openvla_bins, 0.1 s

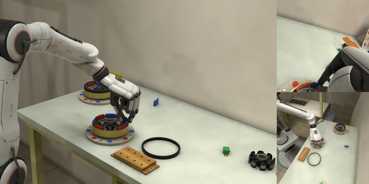R -43 102 1427, 5 93 37, 100 -3 -6, 0, tips 22 54 176, 23 77 178, 9 64 89, -15 61 80, -31 60 72. Base. Camera 1544, 4 -93 -37

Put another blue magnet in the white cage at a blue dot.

127 128 129 129 126 129 0 128 124 129 128 132 129 128 128 128 128 128 128 128 128 128 128 128 128
